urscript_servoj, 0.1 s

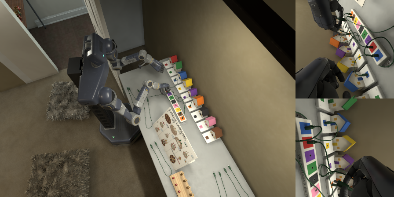R joints 11 31 -64 95 -16 -76 1, 531 -26 163, 45 -49 -75, 74 67 1, 1, tips 18 34 106, 19 56 108, 6 45 63, -10 42 56, -22 42 51. L joints 73 19 -72 116 30 -69 -64, 498 218 194, 55 32 -77, -50 87 0, 12, tips 18 -28 106, 18 -65 107, 7 -44 75, -10 -41 66, -21 -39 59. Torso joints 617. Base. Camera 342 -780 1607, 1 45 -89, 100 -8 -3
servoj([0.1882, 0.5435, -1.1127, 1.6537, -0.2715, -1.3309, 0.0124]) # right
rq_move(252) # right
set_thumb([0.018, 0.034, 0.106]) # right
set_index([0.019, 0.056, 0.108]) # right
set_middle([0.006, 0.045, 0.063]) # right
set_ring([-0.010, 0.042, 0.056]) # right
set_little([-0.022, 0.042, 0.051]) # right
servoj([1.2670, 0.3258, -1.2552, 2.0218, 0.5151, -1.1963, -1.1152]) # left
rq_move(224) # left
set_thumb([0.018, -0.028, 0.106]) # left
set_index([0.018, -0.065, 0.107]) # left
set_middle([0.007, -0.044, 0.075]) # left
set_ring([-0.010, -0.041, 0.066]) # left
set_little([-0.021, -0.039, 0.059]) # left
set_torso([0.617])
set_base([0.000, 0.000, 0.0000])

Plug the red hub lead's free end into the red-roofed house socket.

servoj([0.1583, 0.6778, -1.1171, 1.5229, -0.2179, -1.2449, -0.1322]) # right
rq_move(255) # right
set_thumb([0.018, 0.041, 0.102]) # right
set_index([0.020, 0.048, 0.104]) # right
set_ring([-0.011, 0.043, 0.056]) # right
set_little([-0.021, 0.041, 0.052]) # right
servoj([1.2666, 0.3261, -1.2550, 2.0224, 0.5151, -1.1978, -1.1140]) # left
rq_move(223) # left
set_thumb([0.018, -0.027, 0.106]) # left
set_middle([0.007, -0.044, 0.074]) # left
set_ring([-0.011, -0.040, 0.066]) # left
set_little([-0.022, -0.039, 0.060]) # left
set_base([0.000, 0.000, 0.0001])
